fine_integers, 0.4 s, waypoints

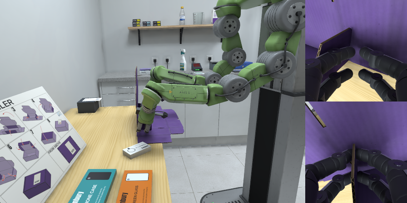R 519 -311 23, 32 -20 -93, 52 85 -1, 0, tips 18 -7 145, 18 4 144, -18 6 144, -18 -6 144. L 577 -51 30, 11 -59 -80, 28 79 -55, 5, tips 18 12 146, 18 -9 146, -18 -12 147, -18 12 147. Base. Camera 707 860 404, -19 -95 -26, -98 21 -4
51894,-31063,2349,7454,26695,-1527,0,1775,-744,14500,1842,436,14448,-1842,566,14407,-1842,-609,14395,57660,-5081,3050,3425,27823,-9000,485,1813,1164,14609,1842,-921,14562,-1842,-1199,14669,-1842,1154,14660,0,0,0

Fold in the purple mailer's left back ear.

51549,-30909,782,7548,26976,-1482,0,1859,2361,12370,1842,-3724,11007,-1842,-3705,11062,-1842,3604,11073,53839,-9057,2860,3174,28508,-7967,1022,1815,1183,14617,1842,-1544,14727,-1842,-1203,14685,-1842,1146,14648,-2,22,11
